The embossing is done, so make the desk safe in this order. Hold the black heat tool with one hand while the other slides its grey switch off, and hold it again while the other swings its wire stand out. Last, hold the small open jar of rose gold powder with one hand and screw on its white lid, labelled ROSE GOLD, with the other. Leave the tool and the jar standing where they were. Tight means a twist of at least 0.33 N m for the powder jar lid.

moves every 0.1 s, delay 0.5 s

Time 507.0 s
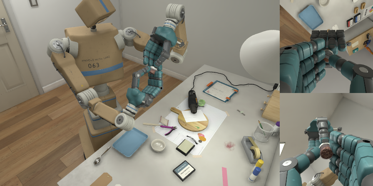C536 R511609443547436561576565510020t500473679i543519684m514519684r486519684l457519684e421661462 L516599450463576447541462417007t500519677i543486683m514486683r486486683l457486683e557620523

L497503498501498502500
hold
hold
hold
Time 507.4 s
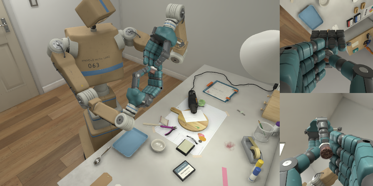C536 R511609443547436561576565510020t500473679i543519684m514519684r486519684l457519684e421661462 L516599450463576447542462417007t500519677i543486683m514486683r486486683l457486683e557620523

hold
hold
L496502498499503497500
L496502498497506494500
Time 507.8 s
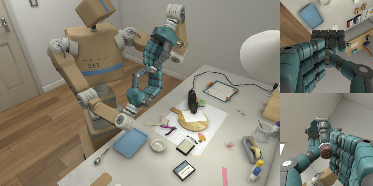C536 R511609443547436561575565510020t500473679i543519684m514519684r486519684l457519684e421661462 L516599450463576447545464418007t500519677i543486683m514486683r486486683l457486683e558620523

L496502498496507493500
L496503498496507494500
L496503498498505496500
hold
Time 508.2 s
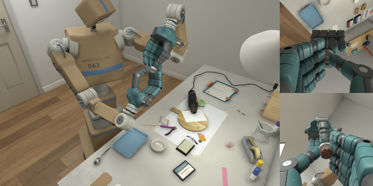C536 R511609443547436561575565510020t500473679i543519684m514519684r486519684l457519684e421661462 L516599450463576447544464418007t500519677i543486683m514486683r486486683l457486683e558620523

hold
hold
hold
hold
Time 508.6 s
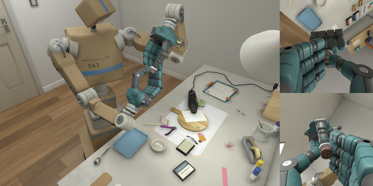C536 R511609443547436561576565509020t500473679i543519684m514519684r486519684l457519684e421661462 L516599450464576446534457416007t500519677i543486683m514486683r486486683l457486683e557620523

R499493506 L497502499498502498500
R499493505 L498501499498503497500
R499494505 L498501499
L497501499499502498500
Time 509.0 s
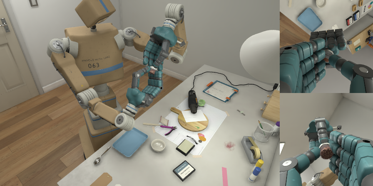C536 R511609443547436561576565509020t500473679i543519684m514519684r486519684l457519684e421661462 L516599450464577447533457416007t500519677i543486683m514486683r486486683l457486683e557620522

hold
hold
R499494505 L498501499
hold
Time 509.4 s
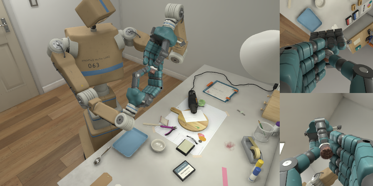C536 R511609443547436561576564509020t500473679i543519684m514519684r486519684l457519684e421661462 L516599450465576446531456416007t500519677i543486683m514486683r486486683l457486683e557620523

hold
R498495504 L498501499500499500500
L498500500501498502500
R498496503 L499499500502497502500
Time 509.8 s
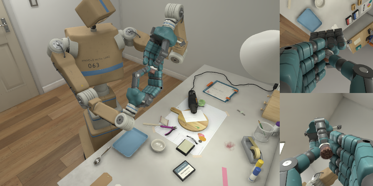C536 R511609443547436561576564509020t500473679i543519684m514519684r486519684l457519684e421661462 L516599450465576446531455416007t500519677i543486683m514486683r486486683l457486683e557620523

L499499501502497502500
R497497502 L499499501501497502500
R497498501 L499499501501497502500
hold
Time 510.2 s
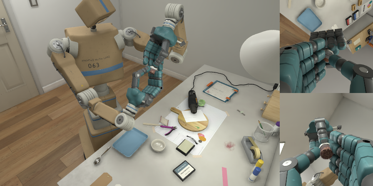C536 R511609443547436561576564509020t500473679i543519684m514519684r486519684l457519684e421661462 L516599450464576446533456416007t500519677i543486683m514486683r486486683l457486683e557620523

L499498501
L499498501500500500500
hold
hold
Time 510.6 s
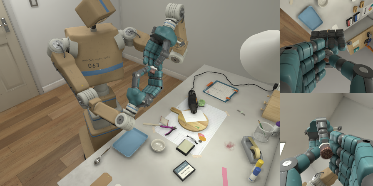C536 R511609443547436561576565510020t500473679i543519684m514519684r486519684l457519684e421661462 L516599450464576446539460417007t500519677i543486683m514486683r486486683l457487683e557619523

Rt500525490
Rt500517494i500494497m500494497r500494497l500494497
Rt500504499i500504499m500504499r500504499l500504499
Rt500495502i500510500m500510500r500510500l500510500
